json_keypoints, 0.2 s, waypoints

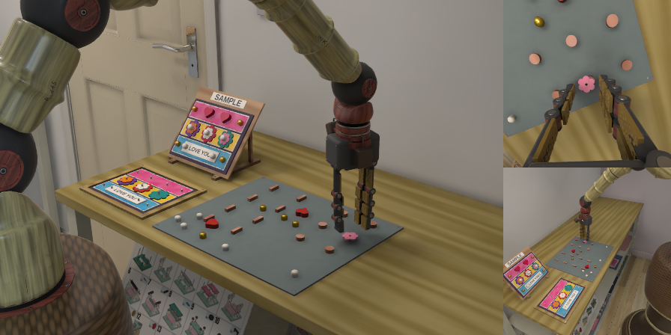R 673 211 47, 1 0 -100, 100 8 1, 39. Base. Camera 83 -966 716, 29 87 -39, 95 -32 -3
{"arm": {"points": [671.8, 210.2, 167.3, 643.4, 208.3, 47.1, 702.1, 213.3, 47.5]}, "base": [0.0, 0.0, 0.000]}

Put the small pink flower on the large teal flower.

{"arm": {"points": [671.4, 209.5, 160.0, 643.1, 207.6, 39.8, 701.7, 212.6, 40.3]}, "base": [-0.1, -0.1, 0.000]}
